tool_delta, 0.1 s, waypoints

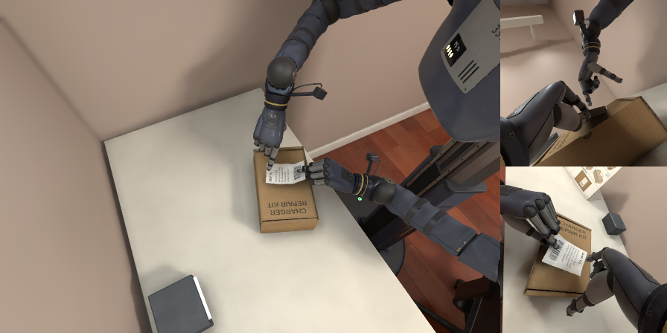R 67 653 453, 3 100 9, -27 9 -96, 72, tips 15 -12 123, 15 106 124, 7 44 75, -10 40 66, -21 39 60. L 145 670 389, -85 49 19, 48 87 -10, 0, tips 15 -40 123, 17 -50 125, 6 -45 63, -10 -43 56, -22 -42 51. Base. Camera 776, 0 85 52, 100 0 0

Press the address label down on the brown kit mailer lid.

R506510537500500501501i500500500m500500500r500500500l500500500 L500504501500500500500t501489496i502513494m500500500r500500500l501501501 B500500500
